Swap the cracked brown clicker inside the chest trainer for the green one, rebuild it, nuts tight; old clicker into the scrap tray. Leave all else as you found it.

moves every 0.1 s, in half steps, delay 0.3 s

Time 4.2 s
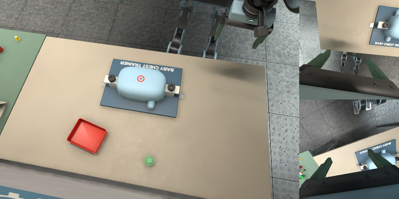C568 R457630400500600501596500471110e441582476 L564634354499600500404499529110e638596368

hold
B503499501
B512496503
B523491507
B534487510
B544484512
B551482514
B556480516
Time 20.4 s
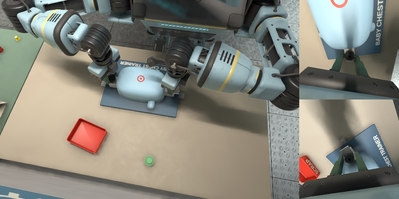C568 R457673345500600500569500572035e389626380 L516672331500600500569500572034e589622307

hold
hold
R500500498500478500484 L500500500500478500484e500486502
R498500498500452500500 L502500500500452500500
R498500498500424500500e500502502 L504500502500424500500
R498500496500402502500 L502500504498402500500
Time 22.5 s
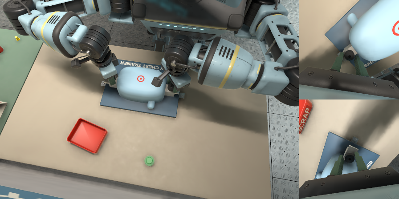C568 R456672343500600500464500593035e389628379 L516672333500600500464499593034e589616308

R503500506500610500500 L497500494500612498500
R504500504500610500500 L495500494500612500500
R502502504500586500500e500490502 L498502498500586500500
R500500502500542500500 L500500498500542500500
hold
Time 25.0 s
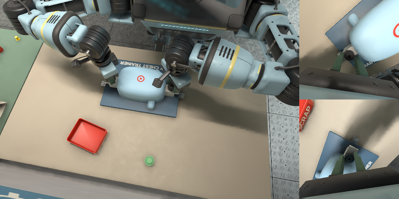C568 R456672343500600500459500591037e389628379 L516672333499600500459499591034e589616308

R501500506500610500500 L497500494500610500500e502518496
R502500504500612500500 L497500494500610500500
R502500504500610498500 L498500496500610500500
R502500504500578498500 L498500498500578500500e498510498
R500500502500534500500e500494502 L498500500500532500500
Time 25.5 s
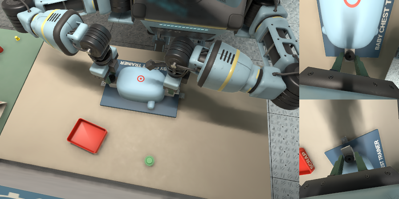C568 R457672344500600500556500583034e389626380 L516672332500600500555500583034e589621307

R500500500 L498500500500506500500
hold
R500500500500498500485 L500500500500498500485
R500500500500484500500 L502500500500484500500
R500500498500462500500 L502500502500464500500
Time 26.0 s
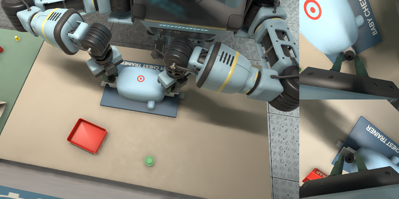C568 R457672345500600500581500559034e389626380 L515672331500600500581500559034e588622307

R498500498500434500500 L502500502498434500500
R498500496500406500500e500502500 L502500504498406500500e504480504
R498500496500392502500 L502500504498392500500
R499500494500390502500 L503500506498388500500
R501500494500388502500 L501500506498388500500e497474506
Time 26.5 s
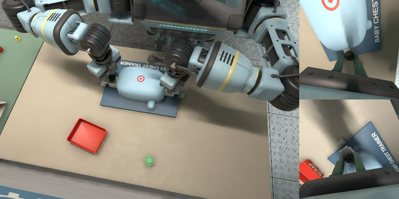C568 R456672344500600500544500590028e389627380 L516672332500600501544500590028e589620307

R501500494500384502500e503502492 L501500506498386500500
R502500496500408502500 L498500504498410500500
R502500498500458502500 L500500502498458498500
hold
hold
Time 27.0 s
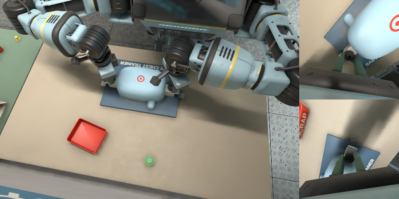C568 R457672343501600500448501585028e389628379 L516672333499600501448499585028e589615309

R500500500498522502510 L502500500498522498510
R500500502500548502506 L502500498498548498506
R498500504500576502500 L502500496498576500500
R499500506500600500500e498492504 L499500494500600500500e502518496
R501500506500608500500 L499500494500608498500
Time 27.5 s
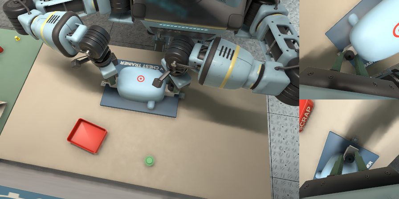C568 R457672343501600500459500591034e389628379 L516672333500600500459500591034e589615308

R501500506500610500500 L499500494500610498500
R501500506500612498500e500492504 L497500494500612500500e497518494
R502500504500612498500 L496500496500610500500
R502500502500578500500 L498500498500578500500
R502500500500532500500 L500500498500532500500
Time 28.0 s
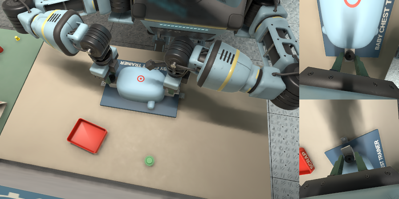C568 R457672344500600500555500583034e389626380 L516672331500600500555500583034e589621307

hold
L500500500500500500500
hold
R500500500500498500485 L500500500500498500485
R498500500500484500500 L500500502500484500500
R498500500500464500500 L500500502500464500500e500486502
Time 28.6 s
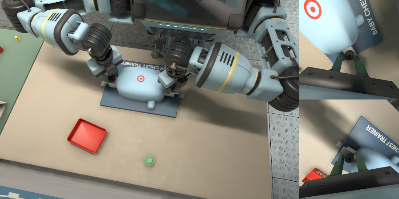C568 R457672345500600500581500559034e389626380 L515672331500600500581500559034e588623307

R498500498500434500500e498498504 L502500504500434500500
R496500496500406500500 L502500504500406500500
R498500496500394502500 L501500506500394500500
R497500494500388502500 L501500506498388500500
R499500494500388502500e501502494 L499500506498388500500e500478504
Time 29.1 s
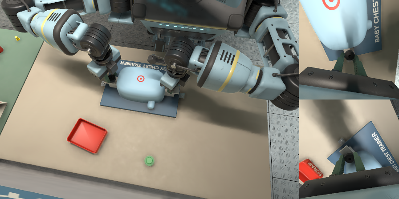C568 R457672344500600500544500590028e389626380 L516672332500600500544500590028e589620307

R499500494500386502500 L499500506498386500500
R500500496500410502500 L498500504498410500500
R500500498498456502500 L498500502498456500500
hold
R498500500498498502500
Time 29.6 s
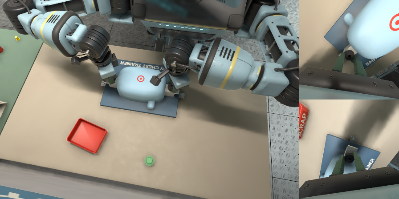C568 R457672343501600500454500589028e389628380 L516672333500600501453499588028e589616308

hold
hold
R498500500500522502510 L500500498498522500510e498494502
R498500502500548502506 L500500498498548500506
R498500504498576502500e498490502 L502500496498576500500
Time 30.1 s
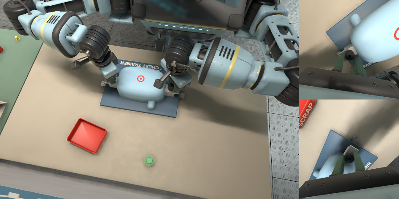C568 R457672343501600500444501583028e389629379 L516672333500600501444499583028e589615308

R498500504498598500500 L501500494500598498500
R501500506500610498500 L499500494500608498500
R501500506500610498500e500492504 L497500494500610500500e502518498
R502500504500612500500 L497500494500612500500
R504500504500610500500 L498500496500610500500
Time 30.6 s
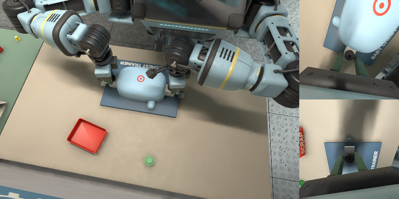C568 R456672344500600500516500599034e389627380 L516672332500600500516500599034e589619308

R502500504500578500500 L498502498500578500500
R500500502500532500500 L500500498500532500500
hold
R500500500500500498500 L500500500500500500500
hold
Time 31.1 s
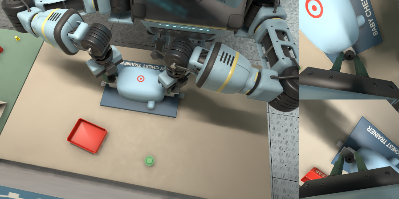C568 R457672345500600500581500559034e389626380 L515672331500600500581500559034e588623307

R500500500500500500485 L498500500500498500485
R500500498500484502500 L500500502500484500500
R500500498500462500500e500496500 L502500502500464500500e504488500
R500500496500434500500 L502500502500434500500
R498500496500406502500 L502500504500406500500
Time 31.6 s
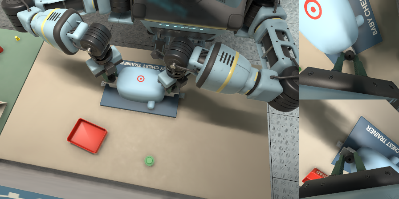C568 R457672345500600500578500563028e389626380 L515672331500600500578500563027e588623307

R499500494500392502500 L503500506498392500500e500478504
R499500494500388502500 L501500506498390500500
R501500494500386502500e501502492 L501500506498388500500
R503500494500384502500 L499500506498384500500e495474506
R504500496498410502500 L498500504498410500500
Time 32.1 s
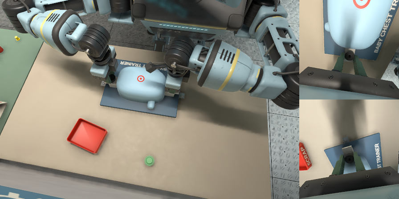C568 R456672344501600500504500600028e389628380 L516672332500600500504500600027e589618308

R502500500498456502500 L498500502498458500500
R502500500
L500500500
hold
R500500502500512500510 L500500500498512500510
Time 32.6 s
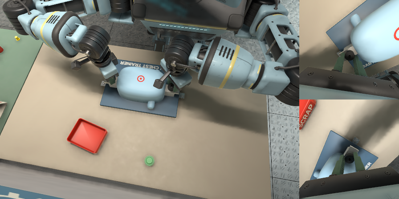C568 R456672343500600500445500583028e389628379 L516672333500600501444499583027e589615309

R500500502500532500506 L500500498498532500507
R500500504498560502500 L502500498498560500500
R498500504498588500500e498492504 L502500496500590500500e500512498
R499500506500606498500 L501500494500606498500
R501500506500612498500 L499500494500610498500
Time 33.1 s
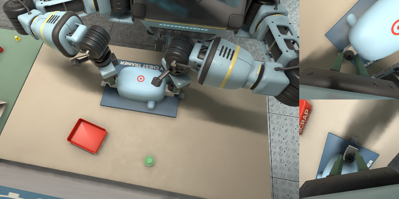C568 R456672343500600500467500594034e389628379 L516672333500600500466500594034e589616308

R503500506500612500500e500490502 L497500494500612500500
R502500504500612500500 L497500494500612500500e496514498
R502500504500598498500 L498500496500598500500
R502500502500554498500 L498500498500556500500
R500500500500516500500
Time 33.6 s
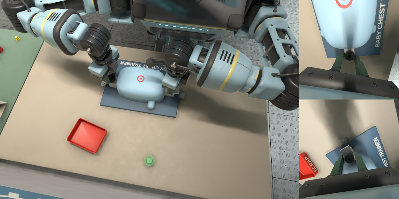C568 R457672345500600500564500577034e389625380 L516672331500600500564500577034e589621307

L500500500500502500500
R500500500
hold
R500500500500494500485 L500500500500492500484
R500500500500474500500 L500500500500474500500
R498500498500448500500 L502500502500448500500
